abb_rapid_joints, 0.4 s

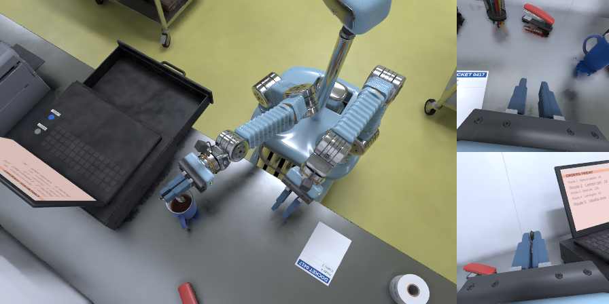R joints 111 -60 76 74 66 9 157, 705 -151 188, 96 -26 10, -26 -97 0, 8. L joints -100 25 -94 86 11 46 172, 554 109 89, 77 -15 -62, -19 -98 0, 25. Torso joints 246. Camera 804 149 1037, -31 -25 -92, -56 83 -4
T_ROB_R: MoveAbsJ [110.7,-59.8,76.1,73.7,66.4,9.4,157.4], vmax, fine, tool0;
T_ROB_R: g_MoveTo 7.6;
T_ROB_L: MoveAbsJ [-100.0,24.8,-94.5,86.0,10.9,46.0,172.2], vmax, fine, tool0;
T_ROB_L: g_MoveTo 24.7;
Set_torso [246.0];

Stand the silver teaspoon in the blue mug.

T_ROB_R: MoveAbsJ [107.9,-55.4,85.0,81.6,68.8,1.4,148.0], vmax, fine, tool0;
T_ROB_R: g_MoveTo 0.0;
T_ROB_L: MoveAbsJ [-100.0,24.8,-94.5,85.9,10.9,46.0,172.2], vmax, fine, tool0;
